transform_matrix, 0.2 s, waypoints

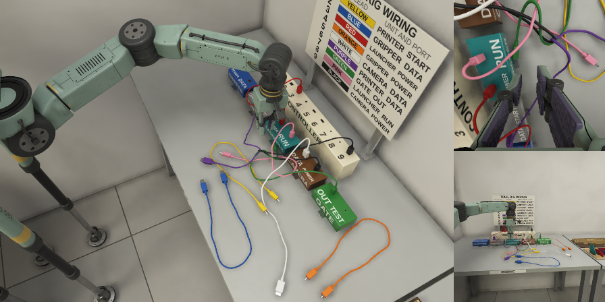R 849 -75 95, 0 0 -100, -100 7 0, 21. Base. Camera 523 -655 896, 19 54 -82, 94 -33 0
matrix: -0.065 -0.998 -0.004 0.849 -0.998 0.065 0.004 -0.075 -0.004 0.004 -1.000 0.095; gripper: 0.021
base: 0.000 0.000 0.000

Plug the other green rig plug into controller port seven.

matrix: -0.039 -0.999 -0.004 0.855 -0.999 0.039 0.004 -0.087 -0.004 0.004 -1.000 0.069
